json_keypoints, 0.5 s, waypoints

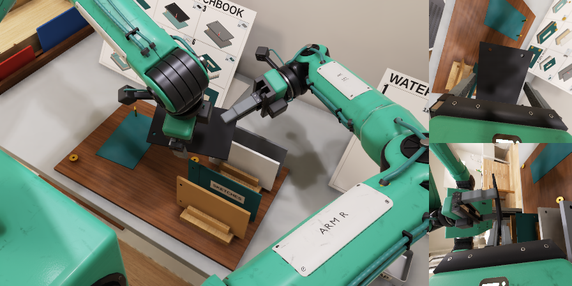R 530 -63 213, -85 43 -30, 40 15 -90, 5. L 475 -10 206, 40 16 -90, 84 32 43, 110. Base. Camera 44 -311 771, 57 32 -76, 56 -83 7
{"right": {"points": [632.1, -114.7, 249.6, 524.9, -65.0, 224.8, 535.1, -61.2, 201.7]}, "left": {"points": [426.8, -29.6, 314.4, 529.7, 10.6, 234.3, 420.2, -31.3, 178.1]}, "base": [0.0, 0.0, 0.000]}

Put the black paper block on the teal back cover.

{"right": {"points": [632.0, -114.1, 249.5, 525.5, -64.7, 222.6, 533.4, -61.6, 204.5]}, "left": {"points": [426.8, -29.7, 314.8, 521.1, 7.5, 230.2, 428.2, -28.0, 182.8]}, "base": [0.1, -0.1, -0.001]}
